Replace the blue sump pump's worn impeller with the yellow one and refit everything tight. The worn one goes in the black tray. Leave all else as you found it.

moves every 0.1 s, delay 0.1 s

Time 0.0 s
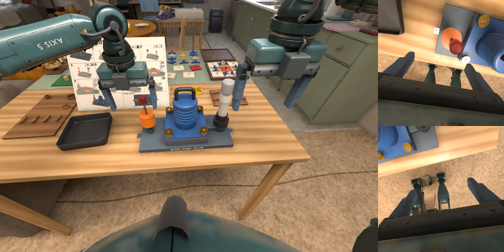C544 R540552318500600500600500507110e607509289 L458572343500600500600500508110e401527295

hold
R500498500 L500498500
R500491500e500492500 L500491500e500491500
R500483500e500483500 L500483500e500483500
R500477500e500478500 L500477500e500478500
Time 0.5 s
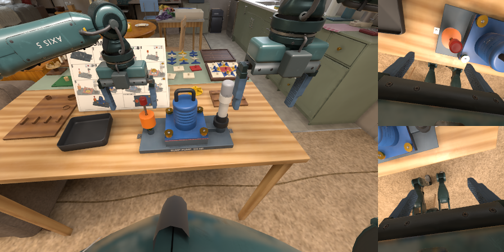C544 R540552318500600500600500507110e607510289 L457571343500600500600500508110e401528295

R500475500e499477500 L500475500e501477500
R500476500e499478500 L500476500e501478500
R500480500e500480500 L500480500e500480500
R500481500e500481500 L500482500e500481500
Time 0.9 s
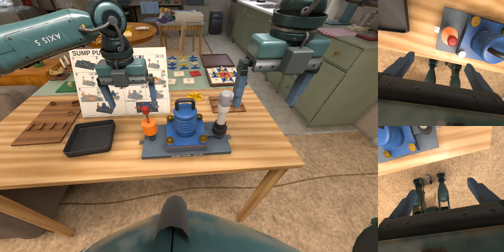C544 R540550318500600500600500507110e607510289 L457570343500600500600500508110e401528295

R500482500e500481500 L500482500e500482500
R500482500e500481500 L500481500e500481500
R500484500e501482500 L500484500e500482500
R500490500e501485500 L500490500e499486500
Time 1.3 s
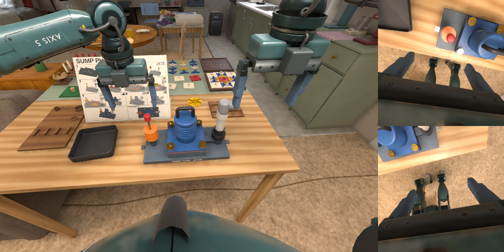C544 R540551318500600500600500507110e607510289 L458570343500600500600500508110e401528295

Re501493500
hold
hold
hold
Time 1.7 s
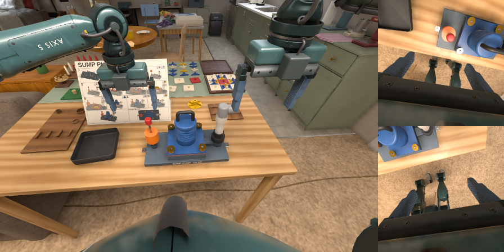C544 R540553318501600500600499507110e607509289 L457572343499600500600501508110e401527295

hold
B503499500
B514497500
B530495500
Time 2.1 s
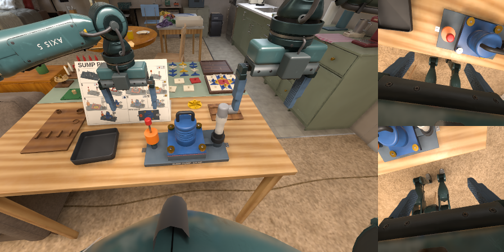C544 R540552319500600500600500507110e607509289 L458571343500600500600500508110e401527295

B543493500
B549492500
B547492500
B538493500
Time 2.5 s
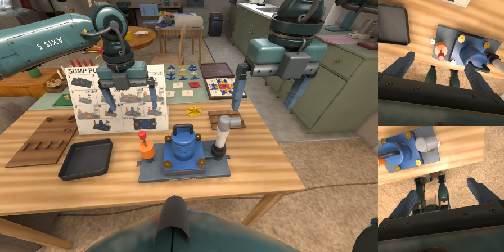C544 R540552318500600500600500507110e607509286 L457572343500600500600500508110e401527292

B523496500
hold
hold
hold
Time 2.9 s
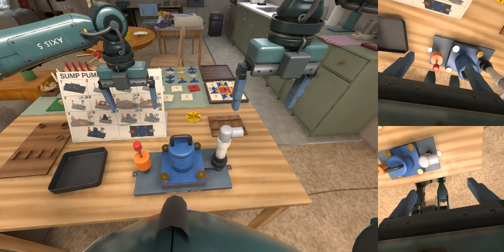C544 R540552318500600500600500507110e607509289 L457572343500600499600501508110e401527295

hold
hold
L500500500
R500499499
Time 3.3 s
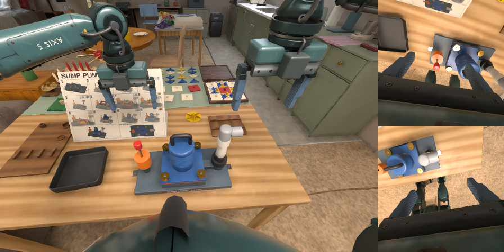C544 R540552318500600500600500507110e607509289 L457572343500600500600500508110e401527295

hold
hold
hold
R498504499501499500460 L500503500498483499460
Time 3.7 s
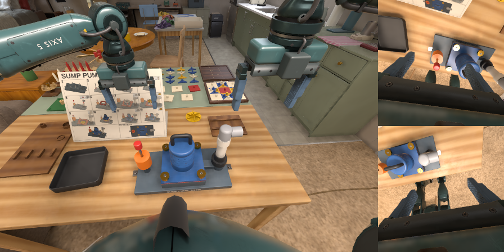C544 R540552318500600500600500507110e607509289 L458571343500600500600500508110e401527295

R495509498501499501460 L501506501497467499460
R493514497501498501460 L502509501496461500460
R492517496502498501460 L502511501496461500460
R490520496503497501460 L502513501496461500460
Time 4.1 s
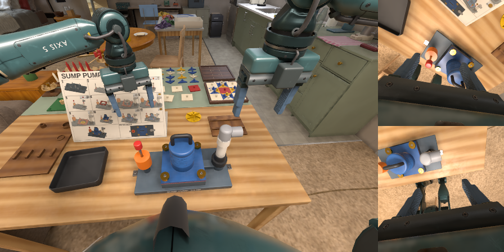C544 R537557317499600502600500509083e607510290 L458574343501600495586501552083e402528296

R488522495503496501461 L501514502496460500461
R487524495503496501500 L501515502495460501500
R487526495503496502500 L502516502495461502500
R487527495504495502500e496506506 L502518502494461503500
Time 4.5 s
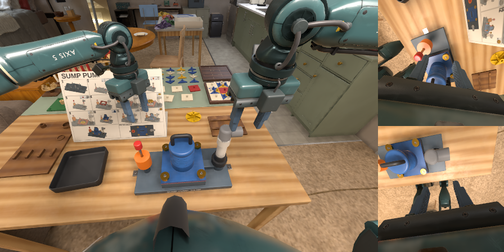C544 R532567315498600506599501515047e606513292 L459581344504599490542507591047e402531297

R487528495505495502500e494505507 L502518501494461503500e503504502
R485528495505495502500 L504518501494461503500
R485529495504495502500 L506518501494461504500
R486530496505495502500 L509519501494461505500
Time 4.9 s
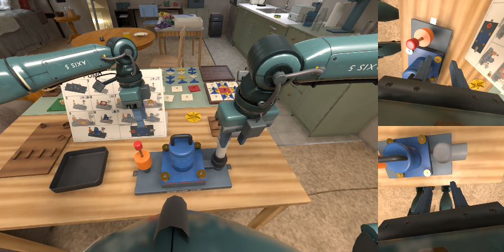C544 R526579313494599513597503523040e604516296 L460589344507599485484516597040e404534298

R486529497505494502500 L512518500494461505500
R486528498505494501500 L513518499493461505500
R485527499506494501500 L513519499493461506500
R486527500506495502500e486510511 L514518499493462507500
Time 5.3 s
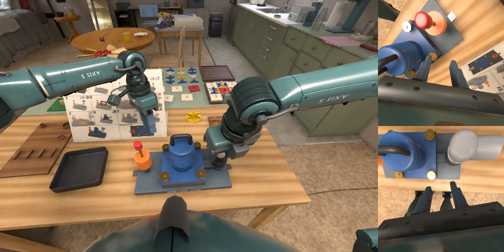C544 R520592312491598519595503531040e599522301 L465597344509597480432521570040e408537300

R487526501505495501500 L515518499493462507500
R488524502505495501500 L514517498492462507500
R488523503505495501500 L512516497492462508500
R490521504504496501500 L511514497492462508500
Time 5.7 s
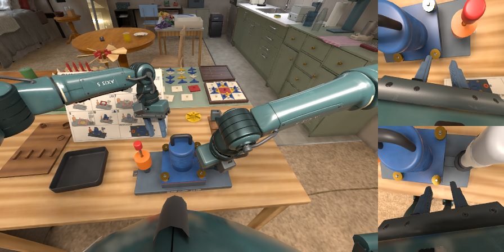C544 R513604312487595527592501540040e591529307 L472606343512596474402515511040e415542303

R491518504504496501500 L511512496492463508500
R492514504503497501500 L509510495492466509500e507501502
R494510503502498500500 L508508494492471508500e507499502
R497505502 L505504496495482505500
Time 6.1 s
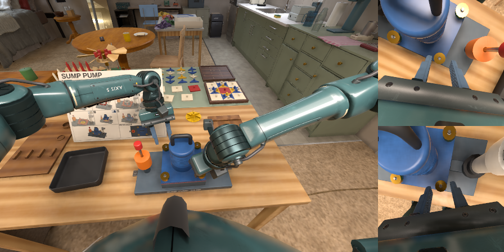C544 R510610314485594530590500544040e588532309 L476610342514594470406503466040e417543304

R499502501
hold
hold
R500506498 L499507501
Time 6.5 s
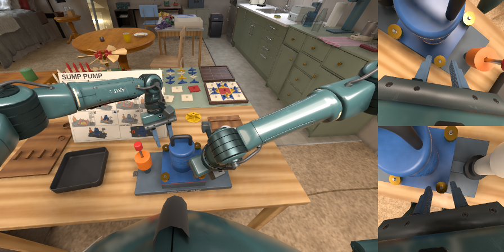C544 R510612314485594531590500544040e587534310 L477611341515594469410499456040e419544304

R500513498 L499515502
R500517499 L500519501
R500516499 L500517501
R500510500 L500510500
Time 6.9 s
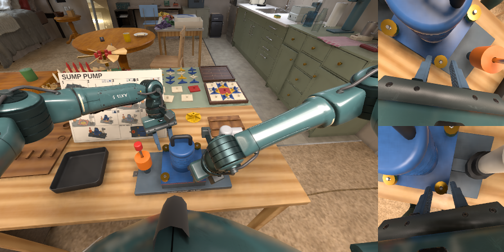C544 R510618313485594530590500544040e586537310 L476617341515594469410499456040e420546304

R500503500
hold
hold
R500500500500500500480 L500500500500500500480
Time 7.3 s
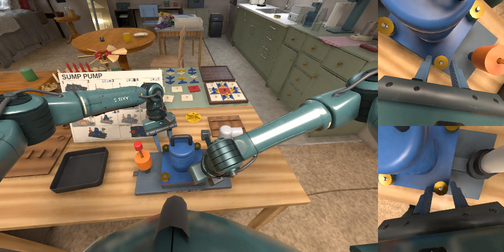C544 R510619313485594530590500544040e586539311 L476619341515594469410500456040e420548304

hold
hold
R500500500
hold
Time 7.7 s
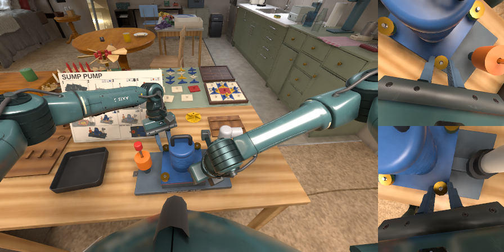C544 R510619313485594531590500544027e586539311 L476619341515594469410500456027e420548304

R500500500500500500491
R500500500500499500500 L500500500500498500491
R500500500500492500500 L500500500501492500500
R500500500500484500500 L500500500501484500500
R500500500501481500500 L500500500501481499500
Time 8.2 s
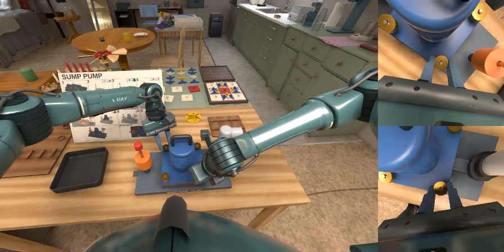C544 R510619313483594529586500551027e586538310 L476619341517594471414500449027e419548304

R500500500501482500500 L500500500500482499500
R500500500500488500500 L500500500500489500500
hold
L500500500500499499500
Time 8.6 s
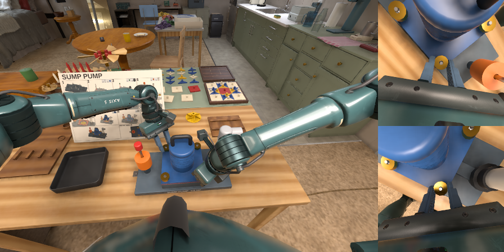C544 R510619313477594525573500568027e590536309 L476619341523594475427500432027e414548302

hold
hold
R500500500500500500513 L500500500500500500513
hold
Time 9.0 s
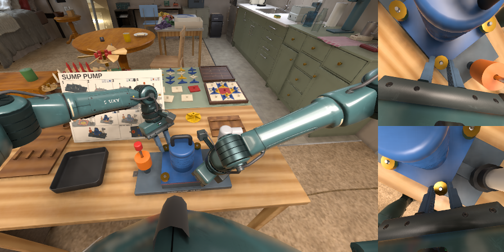C544 R510619313477594525573500568028e590536309 L476619341523594475427500432027e414548302

hold
hold
R500500499 L500500501
R501500494 L499500507
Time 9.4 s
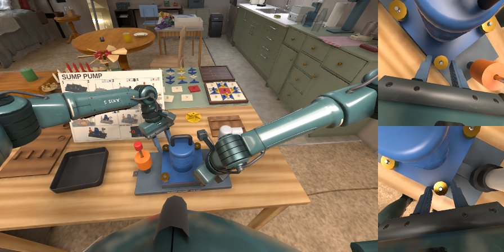C544 R510619313477594525573500568040e590536309 L476619341523594475427500432040e414548302

R501500490 L499500510
R495500498 L505500502
R488499508 L511500492
R483499511 L517499489
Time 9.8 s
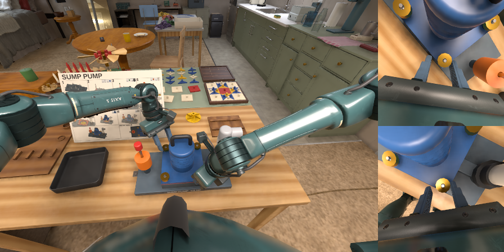C544 R509619312477594525573499568041e589536309 L477619343523594475427499432040e416548303

R480499507 L520499492
R480499497 L522499501
R481500486 L520499512
R491501479 L510499522502500499500
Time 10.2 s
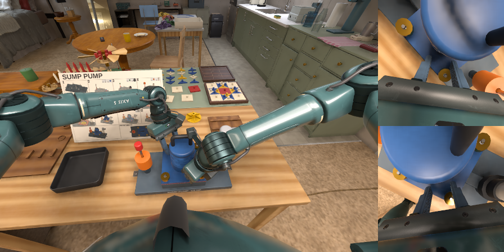C544 R502619315477594526573499568040e583536312 L485619340523594474427499432040e419548304

R501502478 L499500523
R510502477 L488500523
R518503480 L481501518
R520502489e514499494 L481501511
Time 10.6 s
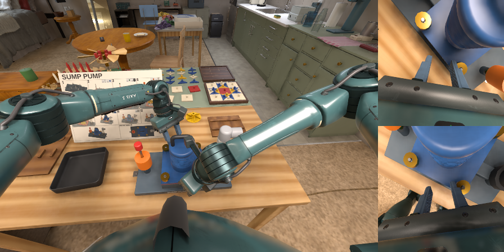C544 R502618305475594525572500569040e582538312 L484619350524594475427501432039e426549306

R522502496e518495493 L478501505
R521502506 L477501496
R516502514 L482501486
R506500518 L494501482
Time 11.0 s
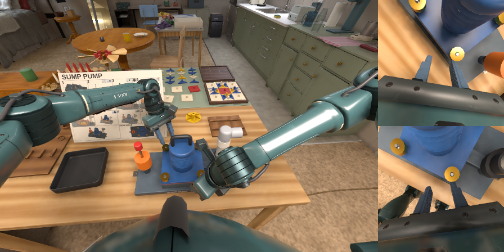C544 R510619305476594525573500569040e588537310 L476619350524594476427501432040e422549304

R496499520 L504500481
R487498520501500501500 L513500480
R483498515 L518500483
R481498509 L518499490
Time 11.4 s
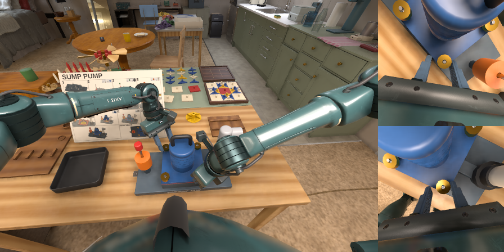C544 R509619313478594525574500567041e588535309 L478619342522594475427500432040e416548303

R478499502 L521499497
R479499492 L520499507
R484500481 L518499517
R496501478 L504500523
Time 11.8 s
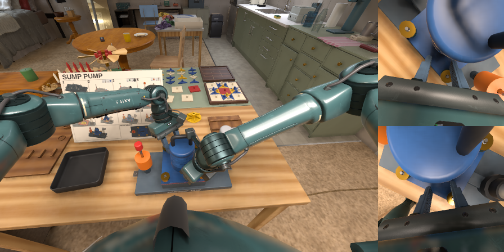C544 R501618314477594526573499568040e581536312 L486618341523594474427499432040e420548304

R506502476 L493500523
R515502478 L484501521
R520502484 L480501516
R520502493 L479501509
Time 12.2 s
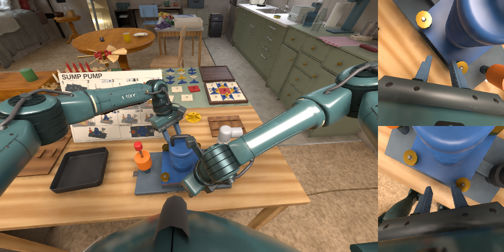C544 R502618305475594525572500569039e581537312 L484618349524594475427501431039e425549305

R521502501 L478501501
R520502510 L479501491
R513501518 L487501483
R502500520 L498500481
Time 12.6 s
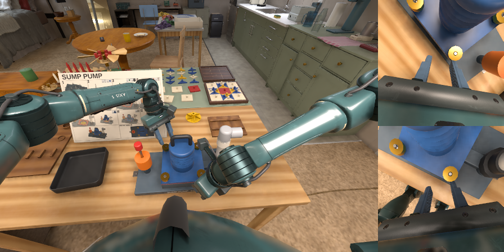C544 R510619305476594525573501568040e589537309 L476618349523594476427501432040e421549304

R491499520 L508500480
R484499517e486496506 L516500482
R482499513e483496507 L518500486e500497500
R481498506 L519499493
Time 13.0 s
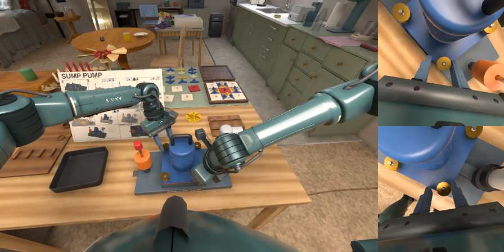C544 R508618314477594525574499568041e588534310 L478617341522594475427500432040e415547303

R478498497 L521498502
R481499486 L520498512
R489500478 L512498522
R501501478 L499500523
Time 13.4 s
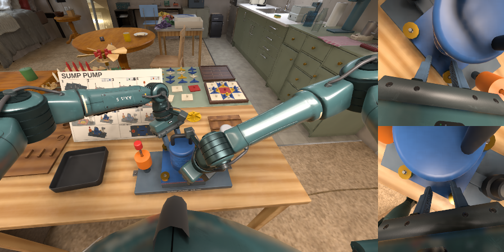C544 R500617313476593527573499569040e579534313 L487617343524594474427499432040e423547305

R509501475 L488500523
R519502479 L481501519
R521502488 L481501513
R521502497 L478501505
